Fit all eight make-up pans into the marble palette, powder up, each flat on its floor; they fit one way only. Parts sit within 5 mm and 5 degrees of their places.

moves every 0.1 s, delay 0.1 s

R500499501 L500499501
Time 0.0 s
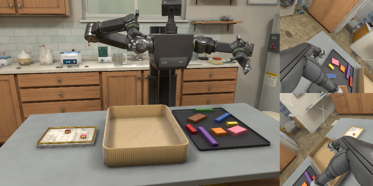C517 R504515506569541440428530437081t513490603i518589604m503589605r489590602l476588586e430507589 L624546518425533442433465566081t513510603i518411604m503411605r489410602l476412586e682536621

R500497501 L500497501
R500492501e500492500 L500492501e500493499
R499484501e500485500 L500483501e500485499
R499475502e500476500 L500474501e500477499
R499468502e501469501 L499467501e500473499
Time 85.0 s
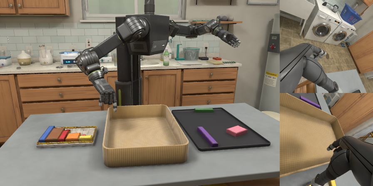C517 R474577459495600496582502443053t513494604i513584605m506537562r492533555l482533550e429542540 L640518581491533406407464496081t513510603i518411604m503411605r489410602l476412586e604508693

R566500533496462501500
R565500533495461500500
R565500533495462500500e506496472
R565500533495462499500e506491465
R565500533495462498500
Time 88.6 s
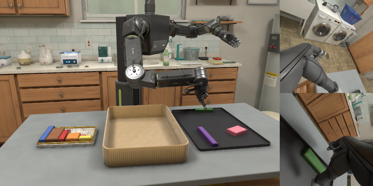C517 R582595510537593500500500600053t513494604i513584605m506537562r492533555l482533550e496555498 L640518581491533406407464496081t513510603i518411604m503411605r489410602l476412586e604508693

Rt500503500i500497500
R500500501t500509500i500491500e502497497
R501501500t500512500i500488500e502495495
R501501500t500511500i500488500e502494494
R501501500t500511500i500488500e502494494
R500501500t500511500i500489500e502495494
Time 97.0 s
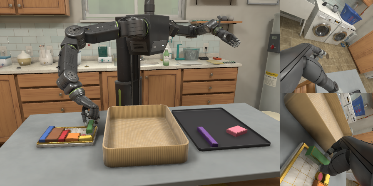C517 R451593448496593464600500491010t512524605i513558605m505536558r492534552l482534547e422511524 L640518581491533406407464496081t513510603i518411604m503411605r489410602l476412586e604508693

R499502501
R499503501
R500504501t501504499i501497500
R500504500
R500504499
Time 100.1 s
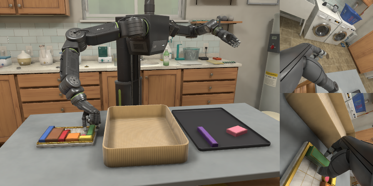C517 R451599448495593464599500488018t513518605i513561606m505536562r492534556l482533550e423514523 L640518581491533406407464496081t513510603i518411604m503411605r489410602l476412586e604508693

Ri500499500e500512507
R500494501t500494500i500505500
R500485501t500489500i500510500
R501472501t500487500i500512500
R502460500
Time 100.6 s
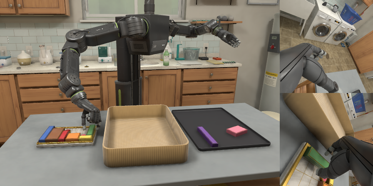C517 R451594448495593464599501488031t513510605i513569606m505536562r492534556l482533550e422514526 L640518581491533406407464496081t513510603i518411604m503411605r489410602l476412586e604508693

R513455500502503499500
R530456500505506499500
R552465500509510498500
R569477500513512497500e518452460
R579488500514514496500e528457449
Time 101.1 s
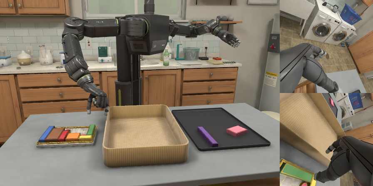C517 R465578448493596472598501478038t512505605i513573606m505536562r492534556l482533550e423497521 L640518581492533406407465496081t513510603i518411604m503411605r489410602l476412586e604508693

R583496501515514495500e538462443
R584499501515515494500e545470443
R583500502515515493500
R582500503514515493500
R581501503514515493500
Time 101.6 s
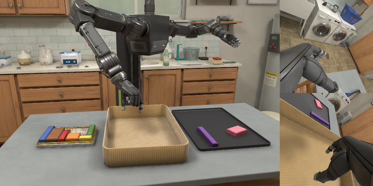C517 R500577448497600495591501458038t512505605i513573606m505536562r492534556l482533550e441483497 L640518581492533406407464496081t513510603i518411604m503411605r489410602l476412586e604508693

R580501504514514492500e551499461
R580502504513514491500e540515469
R579500504513515490500
R579499502512516490500
R578498500511516490500
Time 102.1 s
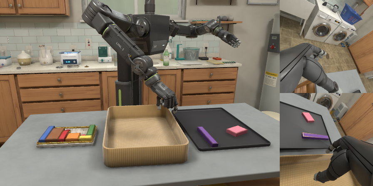C517 R535578450509598515581501441038t513505605i513573606m505536562r492534556l482533550e457492484 L640518581491533406407464496081t513510603i518411604m503411605r489410602l476412586e604508693

R578498498510516489500
R579499498510516489500
R581499499510516488500
R582500501509516488500
R582501502509516488500
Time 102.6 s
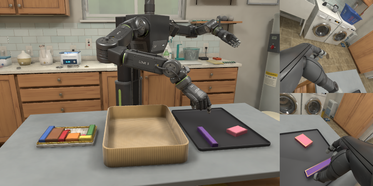C517 R569578450529592526565501424038t513505605i513573606m505536562r492534556l482533550e471529484 L640518581491533406407464496081t513510603i518411604m503411605r489410602l476412586e604508693

R578507503508515488500
R572518503507514489500
R559529503505511491500
R542537503502508493500
R525537502500505496500
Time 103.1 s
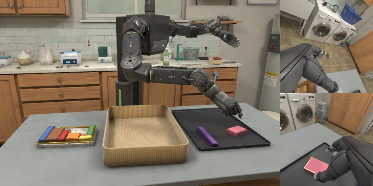C517 R598586451547583530550502414038t513505605i513573606m505536562r492534556l482533550e496545490 L640518581491533406407464496081t513510603i518411604m503411605r489410602l476412586e604508693

R512531501
R504520500499501499500
R501510500
hold
hold
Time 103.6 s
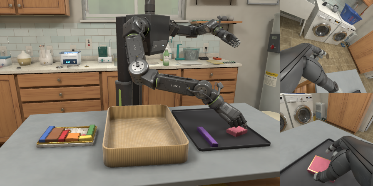C517 R601595451550582528549500413038t513505605i513573606m505536562r492534556l482533550e501549493 L640518581491533406407464496081t513510603i518411604m503411605r489410602l476412586e604508694

hold
R499499500
hold
hold
hold
R498499500
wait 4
R500498500e504507506
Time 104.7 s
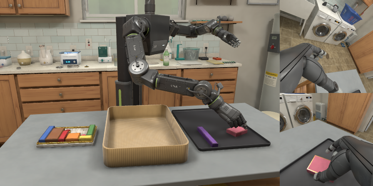C517 R601595451550582528548500413038t513505605i513573606m505536562r492534556l482533550e501549493 L640518581491533406407464496081t513510603i518411604m503411605r489410602l476412586e604508694

Re508514514
R500499501e511520520
Re514522524
Re516521526
Re519519526
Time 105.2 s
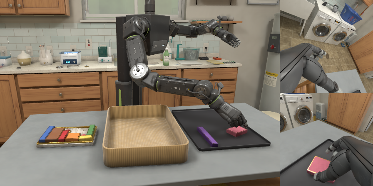C517 R601595451550582528549500413038t513505605i513573606m505536562r492534556l482533550e505556500 L640518581491533406407464496081t513510603i518411604m503411605r489410602l476412586e604508694

R498501501
hold
hold
R499499500
hold
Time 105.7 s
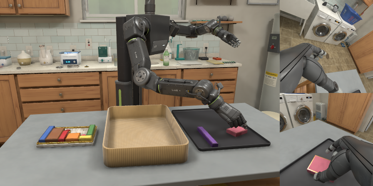C517 R601595451550582528549500413038t513505605i513573606m505536562r492534556l482533550e508559505 L640518581491533406407464496081t513510603i518411604m503411605r489410602l476412586e604508694

hold
R499503500t500501500i500499500
R499508501t500507500i500493500r500500499
R499512501t500500499i500500499r500499500
R499513501t500508500i500492500r500500499
R500511500t500497500i500503500r500500501
R499509500t500498500
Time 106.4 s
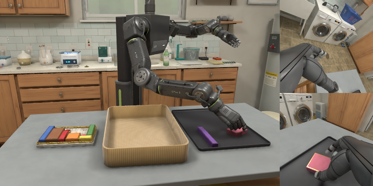C517 R601599451550582528549500413031t513509605i513568605m505536562r492534555l482533550e508560505 L640518581491533406407464496081t513510603i518411604m503411605r489410602l476412586e604508694

Ri500505500
R499502501
hold
hold
hold
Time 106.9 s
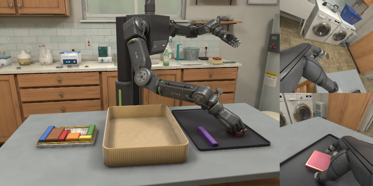C517 R601601451550582528548500413036t512506605i513573606m505536562r492534556l482533550e509560506 L640518581491533406407464496081t513510603i518411604m503411605r489410602l476412586e604508694

Rt500503500i500499500
Rt500505500i500497500
Rt500505500
Rt500504500i500496500
Rt500504500i500496500
Ri500496500
R499499500t500501500i500499500r500500499
R499497500t500502500i500498500m500500499r500500498l501500499
R499495500t500503500i500497500m500500498
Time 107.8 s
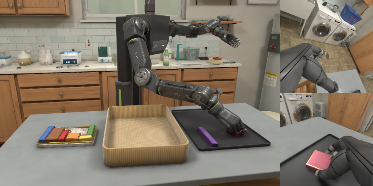C517 R601601451550582528548500413029t512511605i513569606m505536562r492534556l482533550e509560506 L640518581491533406407464496081t513510603i518411604m503411605r489410602l476412586e604508694

R499490500r500500498l500500498
R498486500m500500498
R496481500r500501498
R494478501
R492479501
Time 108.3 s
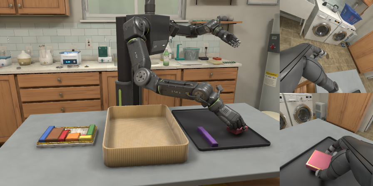C517 R601596451550582528548500413029t512511605i512568606m505536560r492534553l482533548e507559505 L640518581491533406407464496081t513510603i518411604m503411605r489410602l476412586e604508694

R491482500
R493488500
hold
hold
hold
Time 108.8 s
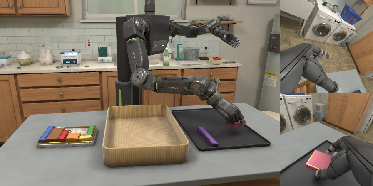C517 R598591451550582528548500412029t512511605i512568606m505536560r492535552l482533548e504559504 L640518581491533406407464496081t513510603i518411604m503411605r489410602l476412586e604508694

R497491500
R493483500500501500500
R481472500e485501499
R466468500500503500500
R447471499500504500500
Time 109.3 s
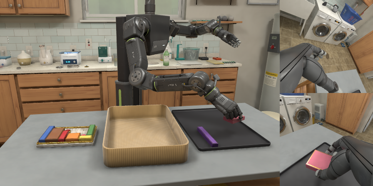C517 R593583451550582527547500412029t512511605i512568606m505536560r492535552l482533548e500560504 L640518581491533406407464496081t513510603i518411604m503411605r489410602l476412586e604508694

R432480499500505500500
R423489499501505500500
R420495499501505500500
R419498499501506500500
R419499499500506500500
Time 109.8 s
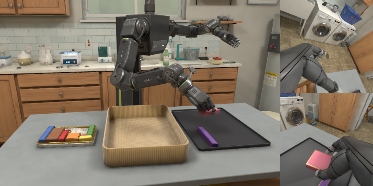C517 R563578450553582523540500408029t512511605i512568606m505536559r492535552l482533548e474560508 L640518581491533406407464496081t513510603i518411604m503411605r489410602l476412586e604508694

R418500499500506500500
R418500499500505501500
R418500499500506501500
R418499499500506501500
R418499499500506500500
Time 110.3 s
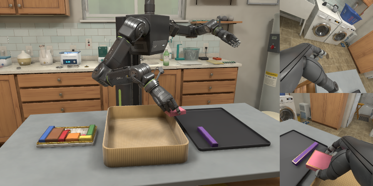C517 R529578449554582518531500405029t512511605i512568606m505536559r492535552l482533548e451557521 L640518581491533406407464496081t513510603i518411604m503411605r489410602l476412586e604508693

R418500498501506500500
R418500498500506500500
R417500498500506501500
R417500499500506501500
R417500499500507501500
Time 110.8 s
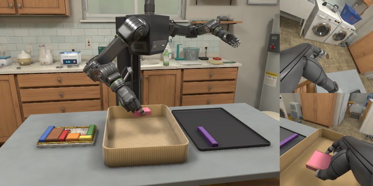C517 R495578448555582513523500403029t512511605i512568606m505536559r492535552l482533548e439552534 L640518581491533406407464496081t513510603i518411604m503411605r489410602l476412586e604508693

R417500499500507500500
R417500499500507500500
R417500499500506500500
R418503499500506500500
R422510500500506501500
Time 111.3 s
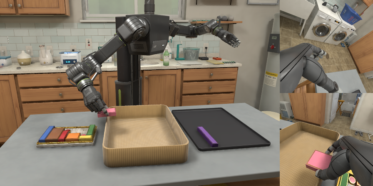C517 R461578447557582508514500401029t512511605i512568606m505536559r492535552l482533548e434548540 L640518581491533406407464496081t513510603i518411604m503411605r489410602l476412586e604508693

R428518500500506501500
R443528500500505501500
R460535500
R478533500
R489527501
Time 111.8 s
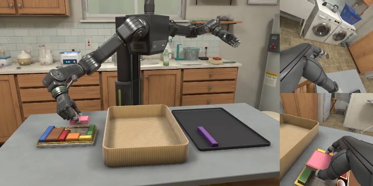C517 R439589447557582505509501400029t512511605i512568606m505536559r492535552l482533548e434548537 L640518581491533406407464496081t513510603i518411604m503411605r489410602l476412586e604508693

R496516501500501501500
hold
hold
hold
hold
hold
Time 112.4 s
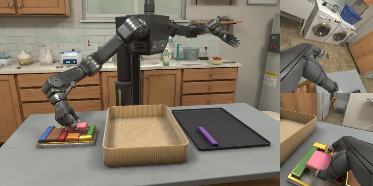C517 R438593447556582505508501400029t512511605i512568606m505536559r492535552l482533548e435549536 L640518581491533406407464496081t513510603i518411604m503411605r489410602l476412586e604508693

hold
hold
R500500501
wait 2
R501500501
R502501501
R502503501
R501505501
R501506500
R501505500499500500500
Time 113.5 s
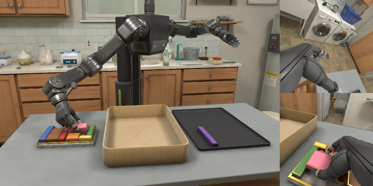C517 R439595447556582505508501400029t512511605i512568606m505536559r492535552l482533548e436550536 L640518581491533406407464496081t513510603i518411604m503411605r489410602l476412586e604508693

R500504500495500500500
R500505502491500500500
R500505503487501499500
R500505504485501499500
R500504503489500499500
